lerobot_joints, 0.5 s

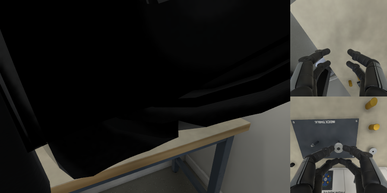R joints -20 14 31 54 137 124 80, 548 -31 892, 0 0 -100, 23 97 0, 18, tips 18 -16 146, 18 17 146, -18 6 143, -18 -6 143. L joints 15 5 48 50 134 129 -104, 542 322 922, 0 0 -100, 74 -67 0, 43, tips 18 30 146, 18 -30 146, -18 -30 146, -18 30 146. Torso joints 797. Base. Camera 64 216 1183, 78 -51 -37, -56 -83 -3
{"right_j1.pos": -19.7, "right_j2.pos": 14.2, "right_j3.pos": 31.3, "right_j4.pos": 54.3, "right_j5.pos": 136.9, "right_j6.pos": 123.7, "right_j7.pos": 79.7, "right_grip.pos": 14, "right_thumb_x.pos": 18.4, "right_thumb_y.pos": -16.5, "right_thumb_z.pos": 146.3, "right_index_x.pos": 18.4, "right_index_y.pos": 17.1, "right_index_z.pos": 146.3, "right_middle_x.pos": -18.4, "right_middle_y.pos": 5.7, "right_middle_z.pos": 142.7, "right_ring_x.pos": -18.4, "right_ring_y.pos": -5.8, "right_ring_z.pos": 142.6, "left_j1.pos": 15.2, "left_j2.pos": 5.2, "left_j3.pos": 47.5, "left_j4.pos": 50.1, "left_j5.pos": 133.6, "left_j6.pos": 129.2, "left_j7.pos": -103.8, "left_grip.pos": 34, "left_thumb_x.pos": 18.4, "left_thumb_y.pos": 29.6, "left_thumb_z.pos": 146.3, "left_index_x.pos": 18.4, "left_index_y.pos": -29.5, "left_index_z.pos": 146.4, "left_middle_x.pos": -18.4, "left_middle_y.pos": -29.5, "left_middle_z.pos": 146.4, "left_ring_x.pos": -18.4, "left_ring_y.pos": 29.5, "left_ring_z.pos": 146.4, "t1.pos": 797.5, "forward.pos": 0.0, "left.pos": 0.0, "turn_left.pos": 0.0}

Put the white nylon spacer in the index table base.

{"right_j1.pos": -19.6, "right_j2.pos": 15.3, "right_j3.pos": 28.2, "right_j4.pos": 50.4, "right_j5.pos": 142.1, "right_j6.pos": 114.6, "right_j7.pos": 84.7, "right_grip.pos": 2, "right_thumb_x.pos": 18.4, "right_thumb_y.pos": -2.4, "right_thumb_z.pos": 140.3, "right_index_x.pos": 18.4, "right_index_y.pos": -2.9, "right_index_z.pos": 138.3, "right_middle_x.pos": -18.4, "right_middle_y.pos": -2.3, "right_middle_z.pos": 138.7, "right_ring_x.pos": -18.4, "right_ring_y.pos": 2.3, "right_ring_z.pos": 138.7, "left_j1.pos": 15.1, "left_j2.pos": 6.0, "left_j3.pos": 45.0, "left_j4.pos": 52.5, "left_j5.pos": 132.8, "left_j6.pos": 130.5, "left_j7.pos": -104.7, "left_grip.pos": 35, "left_thumb_x.pos": 18.4, "left_thumb_y.pos": 29.6, "left_thumb_z.pos": 146.3, "left_index_x.pos": 18.4, "left_index_y.pos": -29.8, "left_index_z.pos": 147.0, "left_middle_x.pos": -18.4, "left_middle_y.pos": -29.8, "left_middle_z.pos": 147.0, "left_ring_x.pos": -18.4, "left_ring_y.pos": 29.9, "left_ring_z.pos": 147.0, "t1.pos": 797.2, "forward.pos": 0.0, "left.pos": 0.0, "turn_left.pos": 0.0}
